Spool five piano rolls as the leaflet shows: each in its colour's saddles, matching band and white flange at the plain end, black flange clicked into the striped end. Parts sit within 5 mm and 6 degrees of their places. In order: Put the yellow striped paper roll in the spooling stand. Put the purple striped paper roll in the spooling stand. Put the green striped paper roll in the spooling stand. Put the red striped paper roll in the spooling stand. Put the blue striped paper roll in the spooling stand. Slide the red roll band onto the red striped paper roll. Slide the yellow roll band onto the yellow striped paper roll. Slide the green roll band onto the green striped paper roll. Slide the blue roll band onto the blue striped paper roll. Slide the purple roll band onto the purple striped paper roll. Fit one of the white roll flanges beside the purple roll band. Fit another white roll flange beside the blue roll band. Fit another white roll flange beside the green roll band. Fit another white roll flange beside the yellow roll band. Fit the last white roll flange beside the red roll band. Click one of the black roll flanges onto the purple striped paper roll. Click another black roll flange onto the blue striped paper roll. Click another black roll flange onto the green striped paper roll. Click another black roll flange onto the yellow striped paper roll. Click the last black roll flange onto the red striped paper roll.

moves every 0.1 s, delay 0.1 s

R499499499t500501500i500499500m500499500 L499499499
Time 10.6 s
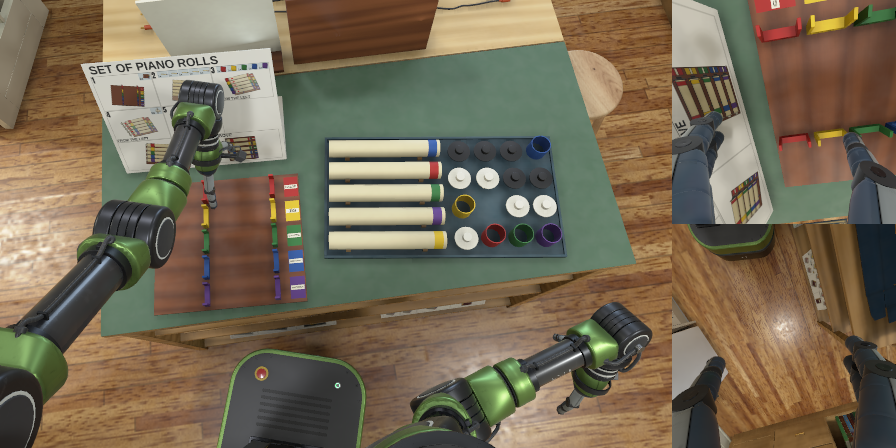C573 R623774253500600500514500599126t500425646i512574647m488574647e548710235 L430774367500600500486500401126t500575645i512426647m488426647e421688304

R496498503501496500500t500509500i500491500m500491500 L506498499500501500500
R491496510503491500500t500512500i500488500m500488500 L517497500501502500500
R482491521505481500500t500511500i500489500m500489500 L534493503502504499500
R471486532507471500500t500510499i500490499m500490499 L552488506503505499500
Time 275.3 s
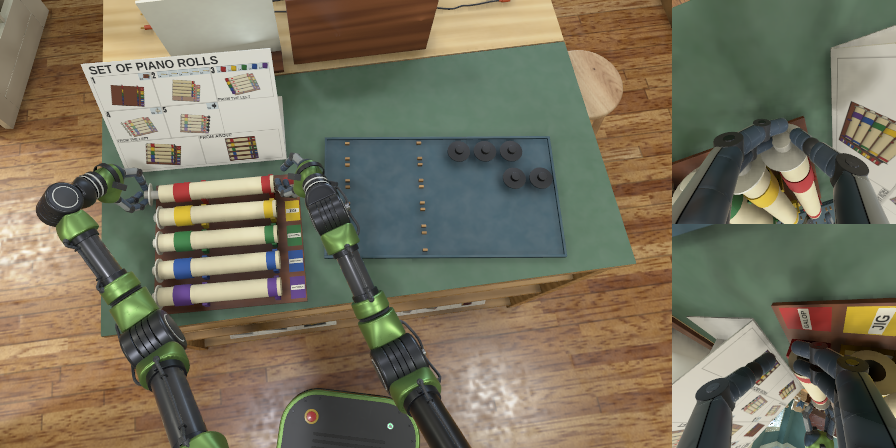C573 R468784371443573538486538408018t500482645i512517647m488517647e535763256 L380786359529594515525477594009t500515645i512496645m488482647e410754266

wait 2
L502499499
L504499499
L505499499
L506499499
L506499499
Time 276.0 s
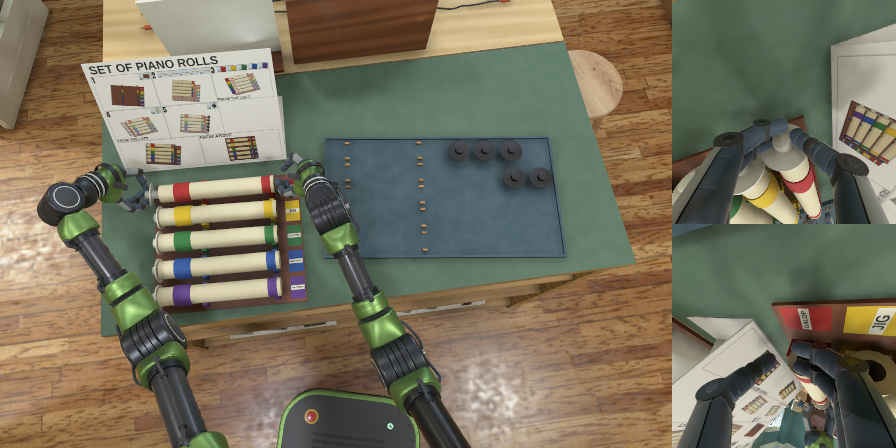C573 R468784371443573538486538408018t500482645i512517647m488517647e535763256 L380786359529594515525477594009t500515645i512496645m488482647e410755266

L505499499500500499500
L504499499500500498500
L504499499500500497500
L503500499501500497500
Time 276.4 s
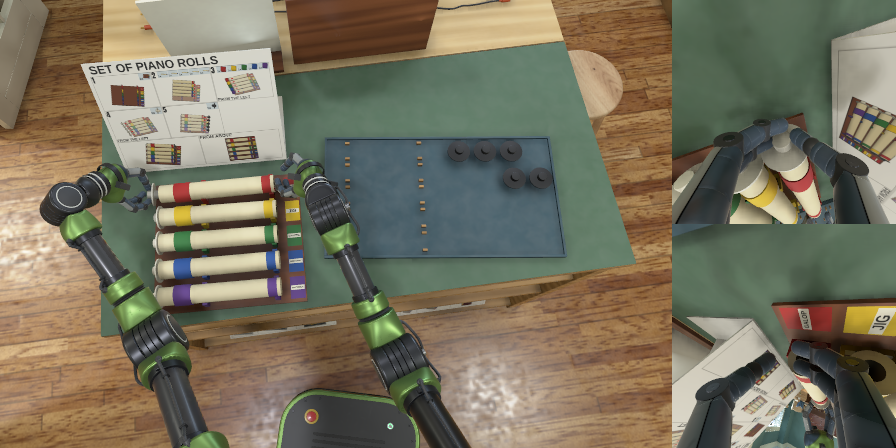C573 R468784371443573538486538408018t500482645i512517647m488517647e535763256 L382787360531594515525477594009t500515645i512496645m488482647e411755266

L502500499501500497500
L502500498501500497500
L502500498500500496500
L502500499500500496500
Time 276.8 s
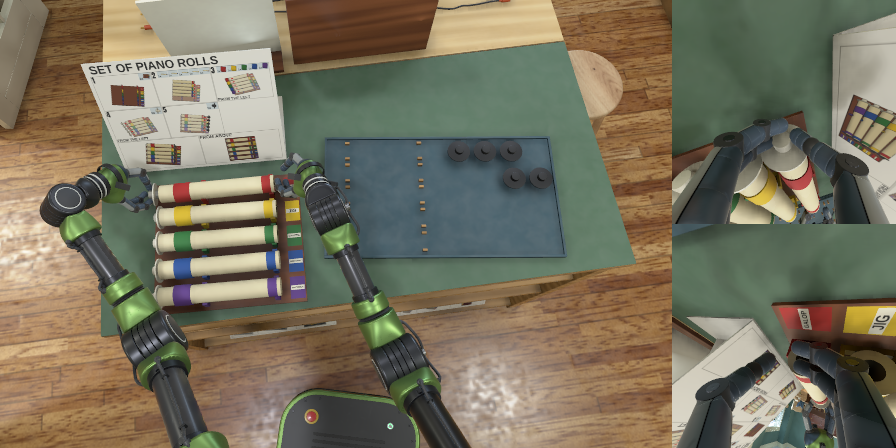C573 R468784371443573538486538408018t500482645i512517647m488517647e535763256 L382787360533593516524475594009t500515645i512496645m488482647e410755266

L502500499500500496500
L503500499501500496500
L503500499501500496500
L504500499501500496500
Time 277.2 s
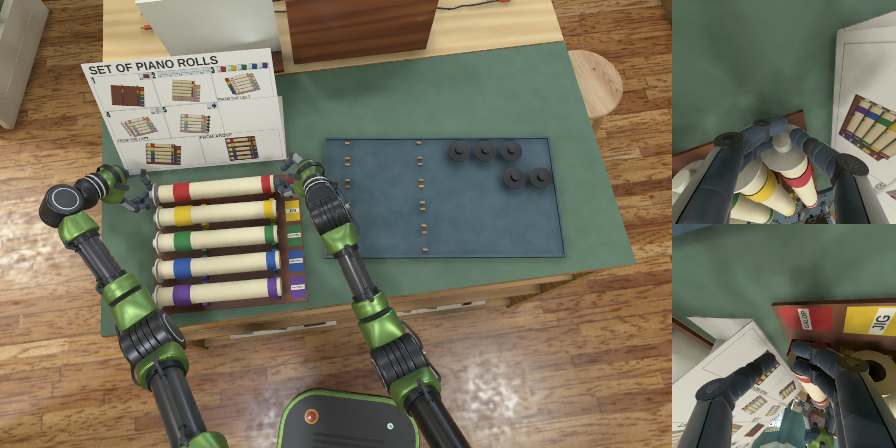C573 R468784371443573538486538408018t500482645i512517647m488517647e535763256 L383787360538591516523474594009t500515645i512496645m488482647e409754266

L504500499501500496500
L504500499500500496500
L505500499500500497500
L505499499500500498500
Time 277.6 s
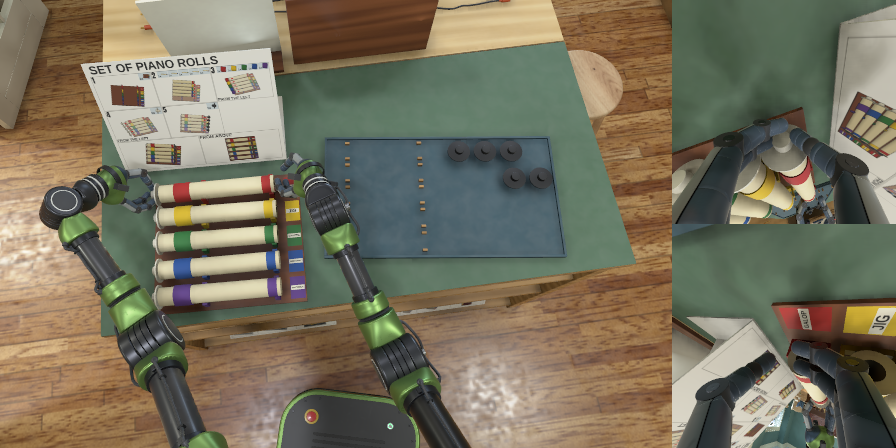C573 R468784371443573538486538408018t500482645i512517647m488517647e535763256 L384788360542589517522472594009t500515645i512496645m488482647e409754265

L506499499
L506498499
L506498499
L505499499
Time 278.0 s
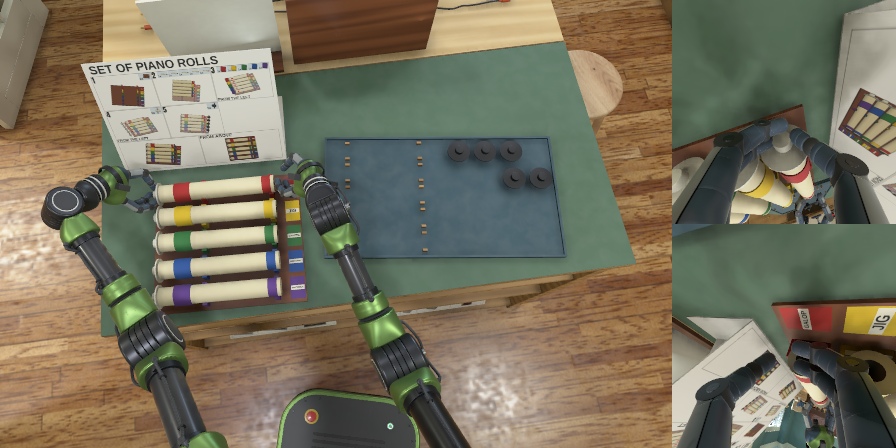C573 R468784371443573538486538408018t500482645i512517647m488517647e535763256 L385788360543589517521472594009t500515645i512496645m488482647e409754265

hold
hold
Li500501499
Lt500494497i500502499m500508497
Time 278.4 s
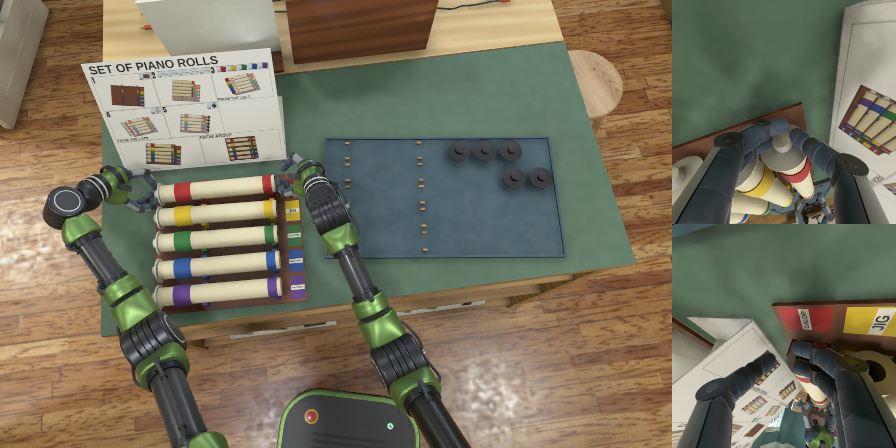C573 R468784371443573538486538408018t500482645i512517647m488517647e535763256 L386788360543589517521472594009t500515645i512496645m488482647e410755265

Lt500493497i500503499m500509497
Lt500494498m500507498
Lt500499500i500499500m500503499
Lt500502501i500497501m500499500
Lt500503501i500496501m500498500
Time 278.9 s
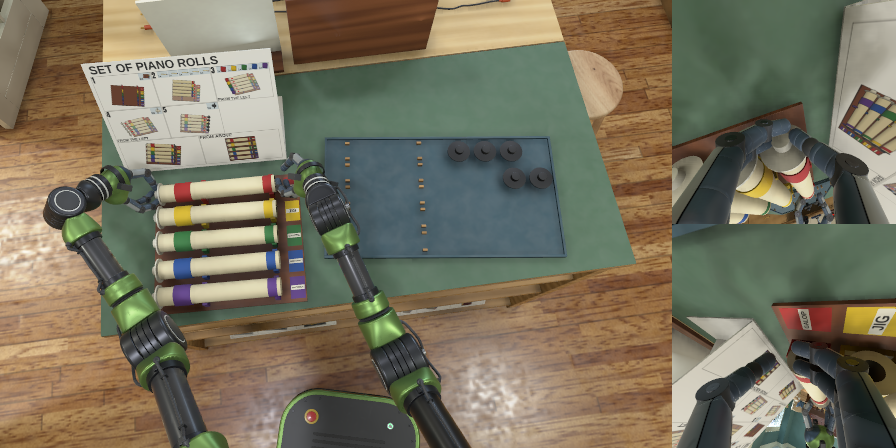C573 R468784371443573538486538408017t500482645i512517647m488517647e535763256 L386788360543589517521472594007t500514645i512498644m488481647e410755265

Lt500505501i500495501m500497500
Lt500506500i500494500m500496500
Lt500510500i500486501m500495499
Lt500510500i500486501m500498499
